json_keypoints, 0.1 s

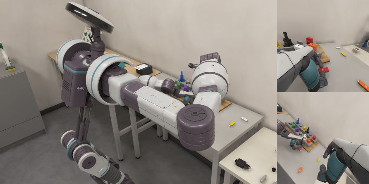R 531 -404 324, 0 0 -100, 97 25 0, 15, tips 24 33 133, 26 83 136, 9 54 93. L 642 -193 46, -8 -60 -80, -99 14 -1, 5, tips 25 -39 133, 27 -73 135, 9 -55 82. Base. Camera -432 -1093 1008, 49 72 -50, 79 -61 -9
{"right": {"points": [531.3, -404.0, 444.3, 514.1, -408.5, 324.4, 547.7, -399.9, 324.3], "thumb": [24.4, 33.4, 133.3], "index": [25.5, 82.9, 135.7], "middle": [8.5, 54.1, 93.0]}, "left": {"points": [651.4, -121.9, 142.2, 630.1, -191.6, 46.1, 654.5, -195.1, 46.3], "thumb": [24.6, -38.8, 132.6], "index": [26.8, -72.9, 135.4], "middle": [8.6, -54.9, 81.6]}, "base": [0.0, 0.0, 0.000]}

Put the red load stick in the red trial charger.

{"right": {"points": [531.6, -404.3, 443.8, 514.4, -408.7, 323.9, 548.0, -400.1, 323.7], "thumb": [24.6, 34.0, 133.6], "index": [25.4, 82.7, 135.6], "middle": [8.6, 53.9, 92.2]}, "left": {"points": [683.1, -138.9, 191.3, 655.2, -189.6, 85.7, 674.0, -196.2, 85.8], "thumb": [24.6, -42.8, 131.6], "index": [27.8, -67.9, 133.4], "middle": [8.6, -55.9, 79.6]}}
